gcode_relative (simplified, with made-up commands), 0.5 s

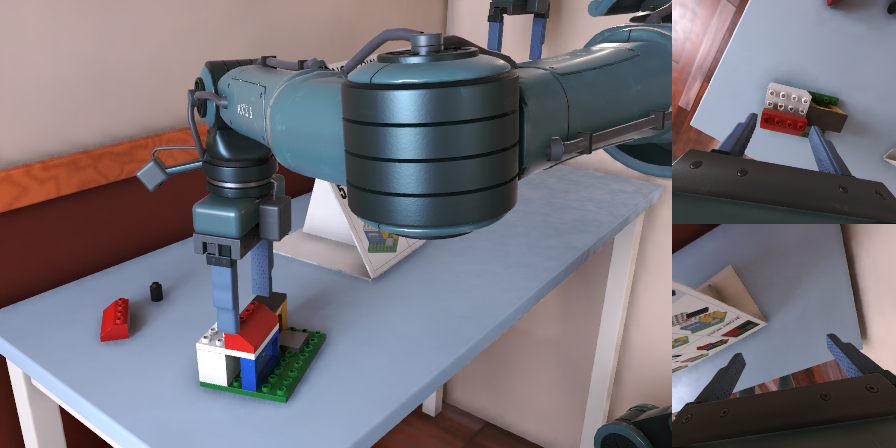R 538 -238 246, -1 1 -100, 0 -100 -1, 110. L 325 475 90, 1 1 -100, 54 -84 0, 70. Base. Camera -191 785 414, 71 -59 -37, -64 -77 0

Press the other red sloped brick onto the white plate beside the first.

T2 G91 G1 X80.4 Y28.0 Z1.7 A-0.4 B0.2 C13.0 S77.3
